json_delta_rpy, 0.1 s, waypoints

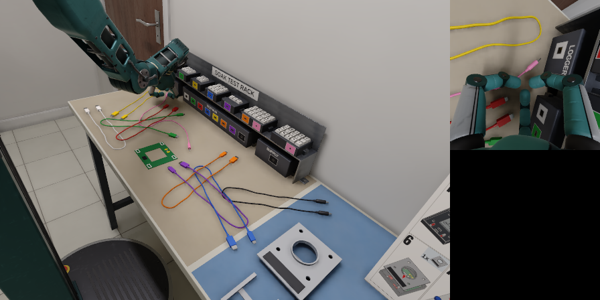R 498 333 31, 34 41 -85, 94 -24 26, 16, tips 0 -17 136, 14 8 136, -14 8 136. Base. Camera -30 -603 554, 56 57 -60, 76 -64 9

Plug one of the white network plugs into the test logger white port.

{"arm": {"position": {"x": 3.5, "y": 7.3, "z": -2.0}, "rotation": {"roll": 0.0, "pitch": 0.0, "yaw": -0.2}, "thumb": {"thumb_x": 0.0, "thumb_y": 0.2, "thumb_z": -0.2}, "index": {"index_x": -0.3, "index_y": 0.3, "index_z": -0.5}, "middle": {"middle_x": 0.4, "middle_y": 0.3, "middle_z": -0.1}}, "base": {"forward": -0.2, "left": 0.0, "turn_left": 0.0}}
